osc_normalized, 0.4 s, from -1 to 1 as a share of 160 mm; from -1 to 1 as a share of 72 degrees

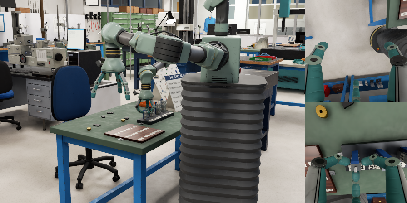R 467 -292 47, -1 0 -100, -81 -58 1, 30, tips 0 -24 132, 20 11 133, -19 11 133. L 424 419 304, 0 0 -100, 0 -100 0, 142, tips 0 82 147, 71 -41 147, -71 -41 147. Base. Camera -39 1744 582, 22 -95 -22, -97 -22 1

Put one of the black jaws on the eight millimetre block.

[0.000, 0.000, 0.000, 0.000, 0.000, 0.000, 0.45, 0.000, -0.011, 0.000, 0.015, 0.012, 0.000, -0.021, 0.011, 0.000, 0.000, 0.000, 0.000, 0.000, 0.000, 0.000, -1.00, 0.000, 0.000, 0.000, 0.000, 0.000, 0.000, 0.000, 0.000, 0.000, 0.000, 0.000, 0.000]
